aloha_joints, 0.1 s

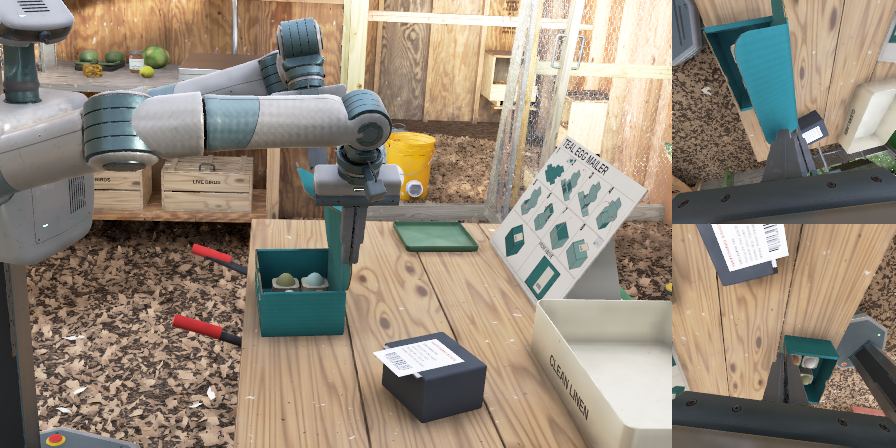R joints 113 17 -115 51 -42 87 -84, 744 -114 1023, -11 32 -94, -92 -38 -2, 3. L joints 109 18 -79 86 -84 81 3, 674 -52 1113, 31 -36 -88, 91 39 16, 0. Torso joints 580. Base. Camera 1038 -1306 1510, -24 91 -33, 96 27 5
[1.894, 0.306, -1.374, 1.502, -1.465, 1.413, 0.059, 0.00, 1.977, 0.296, -2.005, 0.889, -0.738, 1.526, -1.458, 0.02, 0.580, 0.000, 0.000, 0.000]

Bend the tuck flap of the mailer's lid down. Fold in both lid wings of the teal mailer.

[1.861, 0.319, -1.400, 1.596, -1.515, 1.379, 0.117, 0.00, 1.974, 0.287, -2.008, 0.866, -0.735, 1.541, -1.452, 0.00, 0.580, 0.000, 0.000, 0.000]
